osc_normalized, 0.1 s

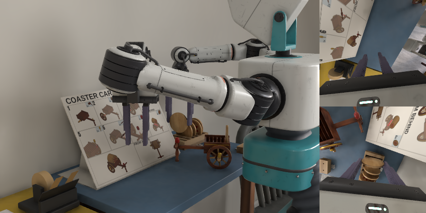R 534 -144 109, 1 1 -100, 99 13 1, 80. L 400 250 148, 0 0 -100, -86 -51 0, 40. Camera -361 1077 492, 62 -76 -21, -78 -63 -1

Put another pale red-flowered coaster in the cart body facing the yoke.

[-0.107, 0.029, 0.077, 0.004, -0.004, 0.282, -0.04, 0.000, 0.000, 0.000, 0.000, 0.000, 0.000, 0.38]
